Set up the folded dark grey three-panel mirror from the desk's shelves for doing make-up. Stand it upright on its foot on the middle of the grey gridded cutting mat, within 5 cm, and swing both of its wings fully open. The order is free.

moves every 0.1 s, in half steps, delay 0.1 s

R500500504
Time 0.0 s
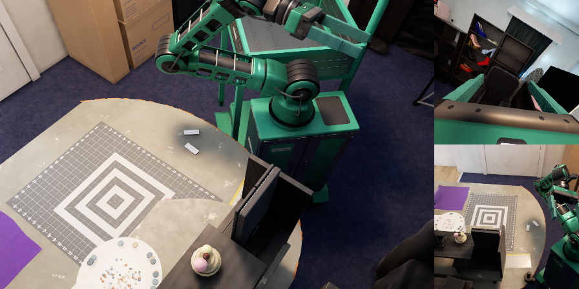C555 R587633413585507447453463420128e466700484

R494498497504504500500
R486500486508512499500
R479502474514518498500
R474506467518522498500
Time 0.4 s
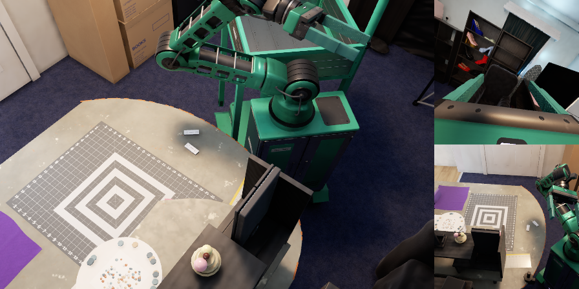C555 R585634411582509443449467421128e467698486

R471506461522526497500
R469508461522530499500
R467508462522530499500
R467506462524528497500
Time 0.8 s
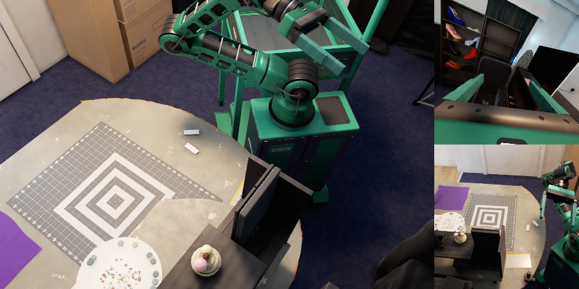C555 R579636402570518431434480428128e470689496

R467508460524528497500e529432509
R467508460522530499500e533428506
R467508462522530499500
R467508464524530499500
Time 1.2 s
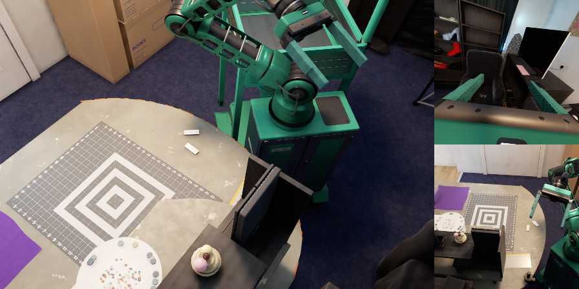C555 R572638393555530422420492441128e476677503

R465508464524530499500
R465508464522530499500
R465508464522528497500
R468508466522528497500
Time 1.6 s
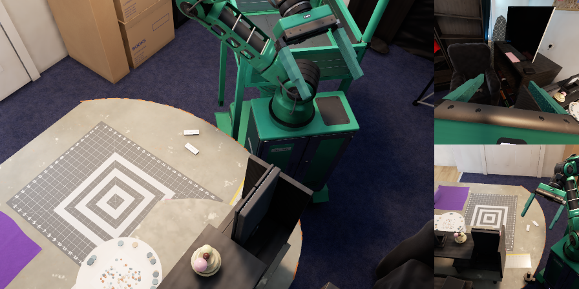C555 R565640384538544419409502458128e486662507

R466508466522530499500
R468508466522530499500
R466508466522530499500
R468508466522530499500e567424452
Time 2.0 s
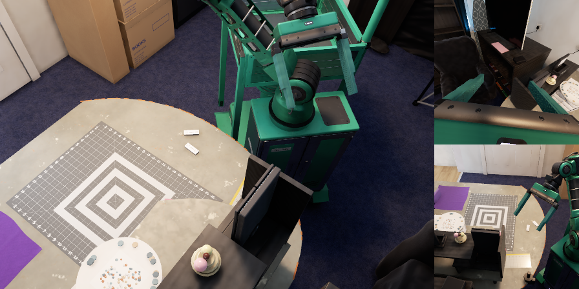C555 R558642377522557421403509479128e498648507

R468508468524530499500
R466508468524528497500
R466510466524528499500
R464512466522528499500
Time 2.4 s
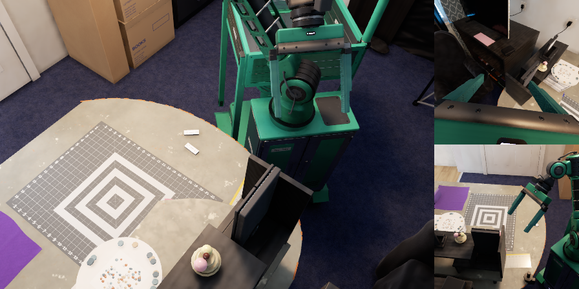C555 R550644369508570429401513502128e512634501

R468514466522528499500
R463518464522530499500
R463522462522530499500
R461524462522528499500
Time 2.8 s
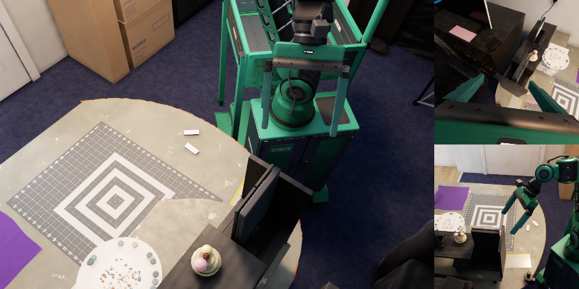C555 R542649359493583444404511527128e535619488

R466522466518524500500
R475518477514520500500
R476518485512516499500
R480518486512514501500
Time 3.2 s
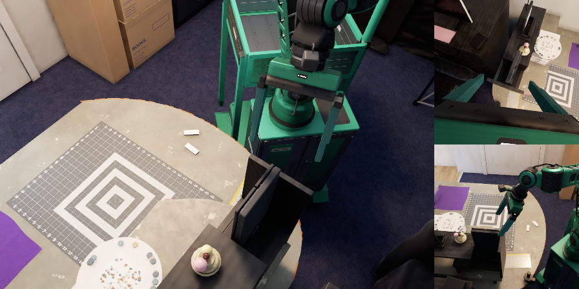C555 R537653353487589455409508542128e548614478

R483516492510512501500
R492510499506508501500
R489508507504506500500
R495508509502504500500
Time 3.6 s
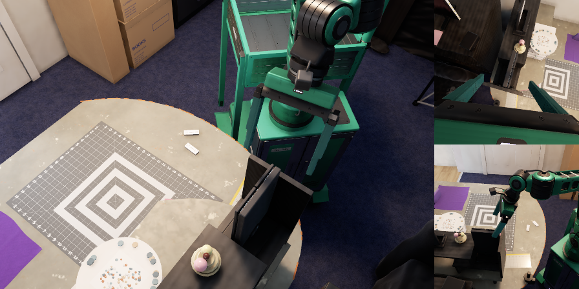C555 R533655349484592463413504549128e561612470

R493510509502504500500
R491514509504506500500
R495512507
R493510507502504502500
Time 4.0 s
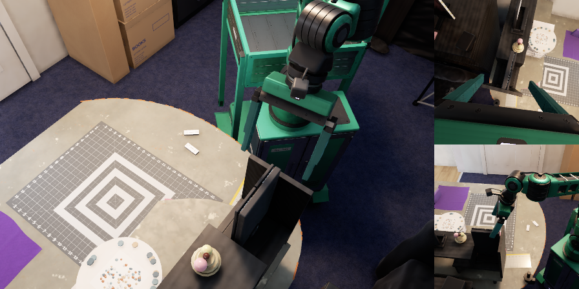C555 R532657347483593467415503552128e567612466

R485510506502506500500
R490510503502506500500
R488512501502506500500
R488512497502506500500
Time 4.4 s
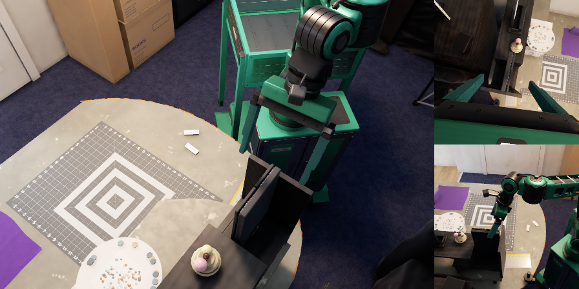C555 R530657346482593469416502555128e567612463

R485514490504506500500e479520412
R484514486504508500500e472532385
R493518493506506499500e474536386
R498514504504504500500e486526421
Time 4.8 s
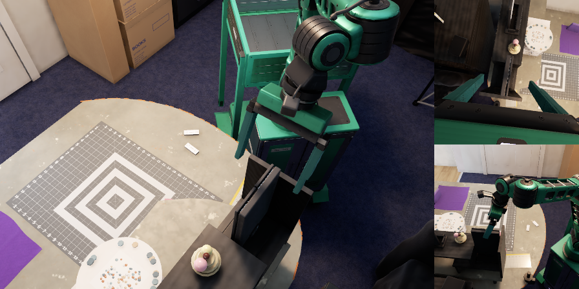C555 R528659343481594472419501559128e564615451

hold
hold
hold
hold
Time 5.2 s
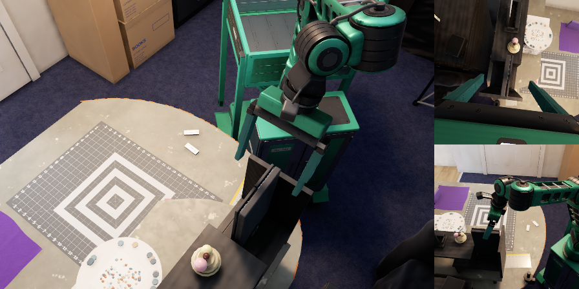C555 R528660343480594474420500560128e563617445

hold
R499502508
hold
hold
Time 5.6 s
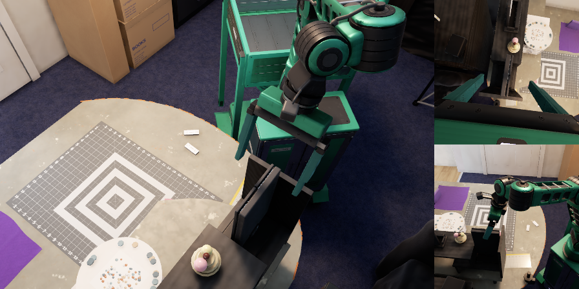C555 R528660343480594474420500560128e563617445

hold
R494524499500500500485
R491548493500500500463e467508492
R487562490500502500500e457508497
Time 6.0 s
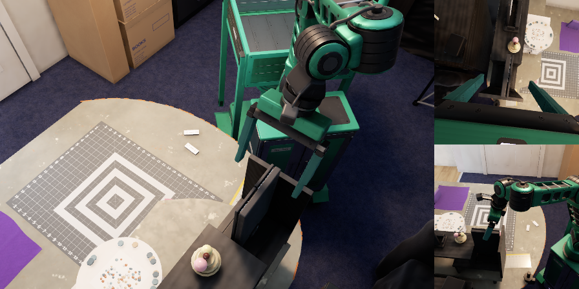C555 R527663342480595474420500560128e562617446

R493560489498500500460e455512491
R486560488498500498460e452516484
R489554489498500498460
R489548491498500500460
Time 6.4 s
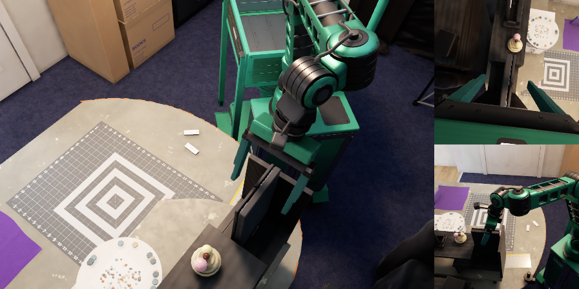C555 R525678338480595475421500561089e552617450

R491536495498500500460
R496518498498500500460
R498506504498500498460
R501500506500498498477
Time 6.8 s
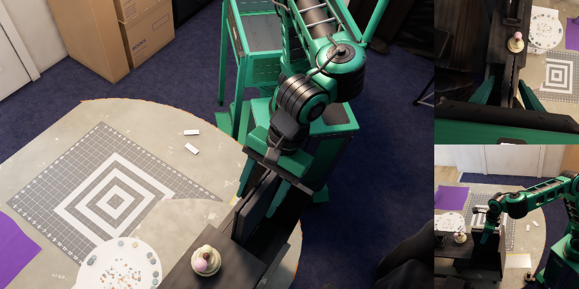C555 R524683336480594474421500561052e549618450

R497498506500500500472
hold
hold
hold
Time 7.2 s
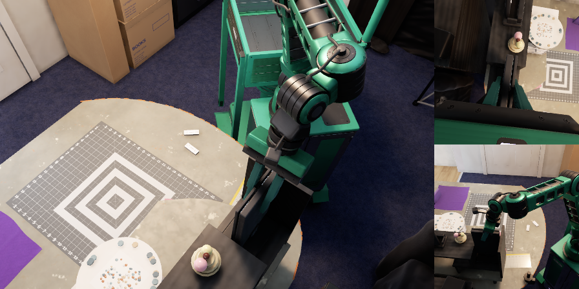C555 R524682336480594474421500561025e549618450

hold
R499494506
R499488506500500500493
R499480508498500500504
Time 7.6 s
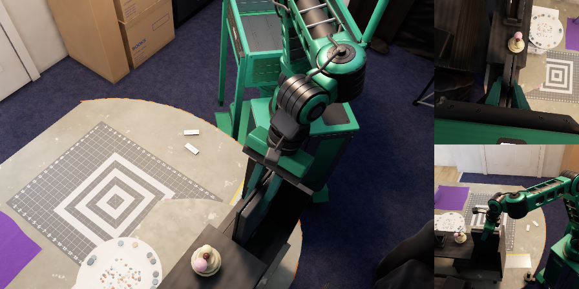C555 R524682336480595475420499561026e549618449

R501474506
R499480508498500498500
hold
hold
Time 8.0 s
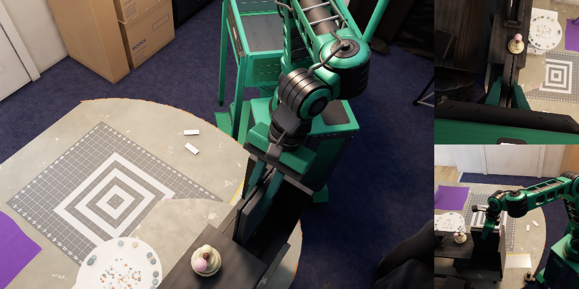C555 R524679336480595474420500560026e550618449

hold
R499494506
hold
hold
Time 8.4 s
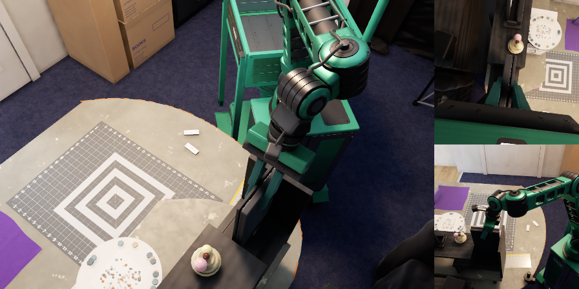C555 R524679336480595474420500561026e550618449

hold
R477496525
R455494542
R440492554500500500500
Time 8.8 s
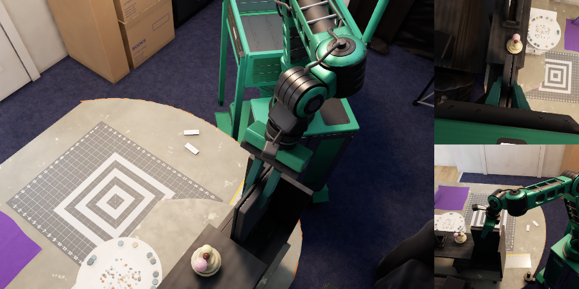C555 R521679338480595474420500561026e550618450

R442490553
R440490556
R440492556e486500516
R440494556e486502514
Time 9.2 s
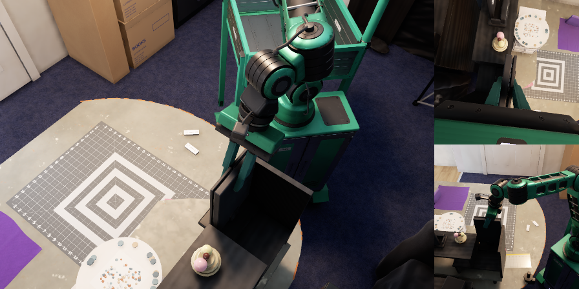C555 R509678348480595474420500560025e547617459

R442494553e485504508
R440494552500504500500e482506502
R436496550500508500500e479506494
R423502548500516500500e474510485
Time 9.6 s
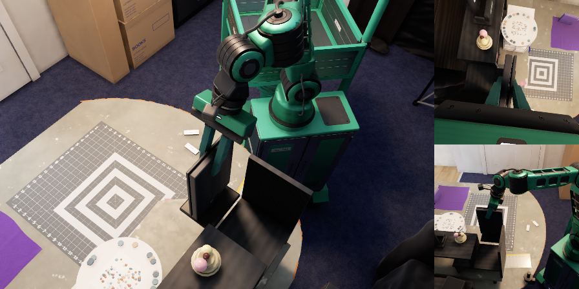C555 R496677357480595475421500562025e546616466

R409508545498524500500e469514474
R400512542498530500500e461518462
R399514545500534500500e458522455
R395512545500534500500e447528448
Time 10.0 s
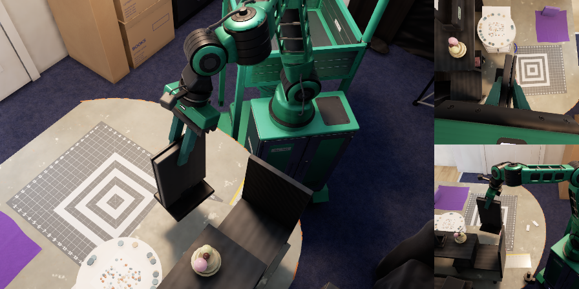C555 R476680366476595478434500575026e541617467

R393512545500534500500e439534445
R394514543500534500500
R394514543500536500500
R396512543498534502500
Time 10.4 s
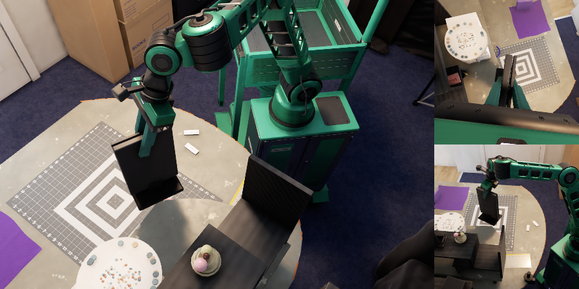C555 R450684375471595487457500590026e528624457

R395512545498534502500
R397518545500534500500
R400526540500534500500
R410542537500530502500
